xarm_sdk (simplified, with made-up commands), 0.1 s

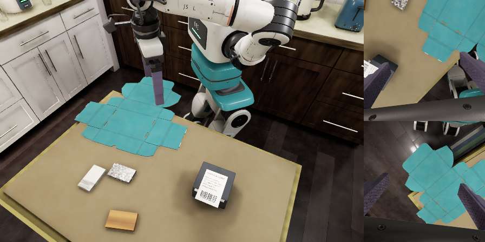R 299 -75 1298, 0 0 -100, 0 100 0, 128. L 411 321 1197, -1 0 -100, 0 -100 0, 128. Base. Camera 496 853 1632, -21 -63 -75, -95 31 0
right.set_servo_cartesian([298.7, -74.6, 1297.9, 179.8, -0.2, -180.0])
right.set_gripper_position(850)
left.set_servo_cartesian([411.3, 320.5, 1196.9, -179.9, 0.4, 0.0])
left.set_gripper_position(850)
base.move(0.0, 0.0, 0.0)

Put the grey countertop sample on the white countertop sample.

right.set_servo_cartesian([295.4, -73.8, 1299.1, 180.0, 0.0, -180.0])
left.set_servo_cartesian([407.5, 321.8, 1197.9, -180.0, 0.0, 0.0])
base.move(7.4, -1.0, -0.8)
